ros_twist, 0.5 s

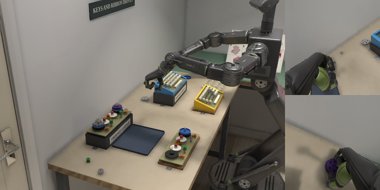R 665 -105 825, 0 0 -100, 93 -36 0, 27, tips 15 18 107, 16 76 108, 7 44 71, -10 40 63, -21 39 56. L 516 468 1003, 1 -2 -100, -100 -2 -1, 8, tips 17 -30 107, 18 -64 108, 6 -43 74, -10 -40 66, -21 -39 60. Base. Camera -46 1935 1687, 36 -84 -41, -92 -39 0

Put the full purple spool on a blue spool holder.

right_twist: {linear: {x: 0.000, y: 0.000, z: 0.002}, angular: {x: 0.00, y: 0.00, z: 0.00}}
right_gripper: {position: 0.010}
right_thumb: {thumb_x: 0.002, thumb_y: 0.007, thumb_z: -0.003}
right_index: {index_x: 0.001, index_y: -0.007, index_z: -0.003}
right_middle: {middle_x: 0.000, middle_y: 0.000, middle_z: -0.007}
right_ring: {ring_x: 0.000, ring_y: 0.000, ring_z: -0.005}
right_little: {little_x: -0.001, little_y: 0.003, little_z: -0.004}
left_twist: {linear: {x: 0.000, y: 0.000, z: 0.000}, angular: {x: 0.00, y: 0.00, z: 0.00}}
left_gripper: {position: 0.009}
left_thumb: {thumb_x: 0.000, thumb_y: 0.000, thumb_z: 0.000}
left_index: {index_x: 0.000, index_y: 0.000, index_z: 0.000}
left_middle: {middle_x: 0.000, middle_y: 0.000, middle_z: 0.000}
left_ring: {ring_x: 0.000, ring_y: 0.000, ring_z: 0.000}
left_little: {little_x: 0.000, little_y: 0.000, little_z: 0.000}
cmd_vel: {linear: {x: 0.000, y: 0.000}, angular: {z: 0.000}}
